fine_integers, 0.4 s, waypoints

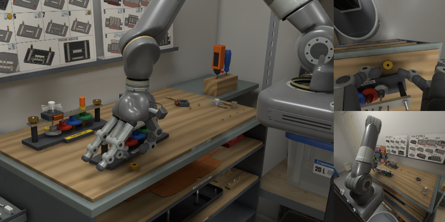R 408 339 936, 1 5 -100, 21 98 5, 38, tips 0 -32 158, 30 123 159, 0 30 160, -30 125 157. Base. Camera -183 1071 1375, 53 -79 -32, -82 -57 4
40770,33917,93628,3369,31188,801,3812,0,-3182,15790,3034,12278,15877,0,2961,16013,-3034,12471,15686,0,0,0

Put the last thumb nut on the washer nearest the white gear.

40840,33750,89531,3391,31162,899,3773,0,-3217,15821,3034,12497,15666,0,3011,16015,-3034,12481,15711,1,0,-6
